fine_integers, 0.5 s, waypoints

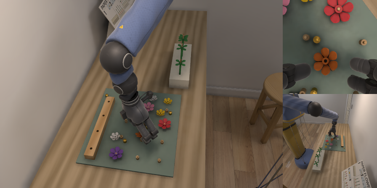R 683 79 59, -10 -9 -99, -85 52 4, 56, tips 0 -40 166, 15 39 167, -15 39 167. Base. Camera 427 575 817, 31 -63 -71, -92 -39 -6
68336,7861,5882,14741,-26237,399,5638,0,-4001,16572,1517,3901,16659,-1517,3873,16680,0,0,0

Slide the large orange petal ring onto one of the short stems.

68699,7316,5784,6517,-28358,-175,5673,0,-3997,16580,1517,3933,16667,-1517,3910,16620,1,2,1
